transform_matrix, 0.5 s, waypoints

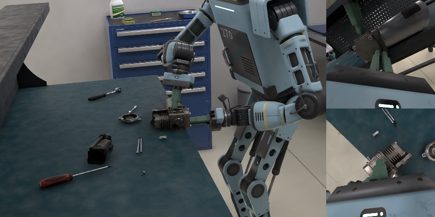R 414 127 91, 32 30 -90, 72 -70 2, 0. L 344 117 11, 97 -24 0, -18 -71 -69, 9. Base. Camera 969 1721 697, -29 -89 -34, -95 32 -5
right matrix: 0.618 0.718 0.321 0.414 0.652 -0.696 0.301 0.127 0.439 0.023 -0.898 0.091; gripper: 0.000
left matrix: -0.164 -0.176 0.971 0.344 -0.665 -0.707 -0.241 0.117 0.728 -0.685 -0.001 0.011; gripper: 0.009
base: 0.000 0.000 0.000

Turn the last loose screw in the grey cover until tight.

right matrix: 0.625 0.717 0.308 0.413 0.657 -0.696 0.289 0.126 0.422 0.022 -0.907 0.080
left matrix: -0.221 -0.094 0.971 0.344 -0.895 -0.375 -0.240 0.117 0.387 -0.922 -0.002 0.011; gripper: 0.000
